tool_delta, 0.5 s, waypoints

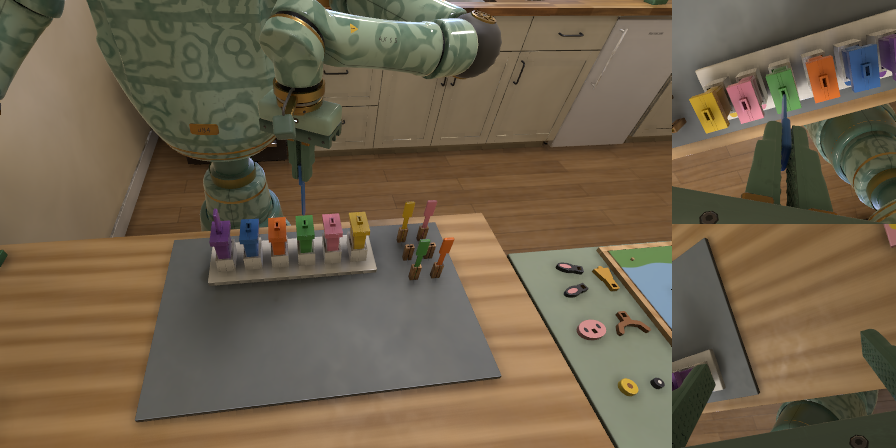R -535 381 415, 38 88 -29, -92 39 -1, 110. L -40 383 487, 0 100 1, -93 0 38, 6. Base. Camera 626, 3 72 70, 100 -4 0

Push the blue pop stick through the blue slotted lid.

R500500500500500500500 L542589511499501443494
